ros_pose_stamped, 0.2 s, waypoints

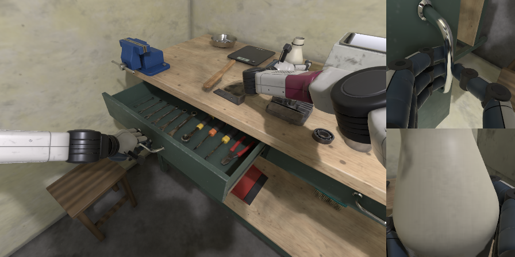R 868 -423 984, 54 -84 -5, -84 -54 0, 51, tips 0 -38 145, 23 31 147, 0 31 147, -23 31 147. L 667 148 800, 63 -34 -70, -49 52 -70, 4, tips 0 10 144, 23 -11 147, 0 -12 147, -23 -13 147. Camera 216 -6 1282, 74 -4 -67, -6 -100 0
right_pose: {position: {x: 0.8676, y: -0.4228, z: 0.9836}, orientation: {x: 0.637, y: -0.348, z: 0.606, w: 0.327}}
right_gripper: {position: 0.0511}
right_thumb: {thumb_x: 0.0000, thumb_y: -0.0380, thumb_z: 0.1450}
right_index: {index_x: 0.0230, index_y: 0.0307, index_z: 0.1469}
right_middle: {middle_x: 0.0000, middle_y: 0.0307, middle_z: 0.1469}
right_ring: {ring_x: -0.0230, ring_y: 0.0307, ring_z: 0.1469}
left_pose: {position: {x: 0.6670, y: 0.1483, z: 0.8000}, orientation: {x: -0.377, y: 0.840, z: -0.310, w: 0.235}}
left_gripper: {position: 0.0041}
left_thumb: {thumb_x: 0.0000, thumb_y: 0.0102, thumb_z: 0.1442}
left_index: {index_x: 0.0230, index_y: -0.0112, index_z: 0.1469}
left_middle: {middle_x: 0.0000, middle_y: -0.0116, middle_z: 0.1470}
left_ring: {ring_x: -0.0230, ring_y: -0.0134, ring_z: 0.1473}

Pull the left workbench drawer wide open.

right_pose: {position: {x: 0.8671, y: -0.4216, z: 0.9834}, orientation: {x: 0.637, y: -0.347, z: 0.605, w: 0.327}}
right_gripper: {position: 0.0411}
right_thumb: {thumb_x: 0.0000, thumb_y: -0.0331, thumb_z: 0.1450}
right_index: {index_x: 0.0230, index_y: 0.0247, index_z: 0.1469}
right_middle: {middle_x: 0.0000, middle_y: 0.0247, middle_z: 0.1469}
right_ring: {ring_x: -0.0230, ring_y: 0.0247, ring_z: 0.1469}
left_pose: {position: {x: 0.6342, y: 0.1899, z: 0.8000}, orientation: {x: -0.380, y: 0.841, z: -0.308, w: 0.231}}
left_gripper: {position: 0.0000}
left_thumb: {thumb_x: 0.0000, thumb_y: -0.0130, thumb_z: 0.1311}
left_index: {index_x: 0.0230, index_y: 0.0032, index_z: 0.1408}
left_middle: {middle_x: 0.0000, middle_y: 0.0031, middle_z: 0.1408}
left_ring: {ring_x: -0.0230, ring_y: 0.0032, ring_z: 0.1408}
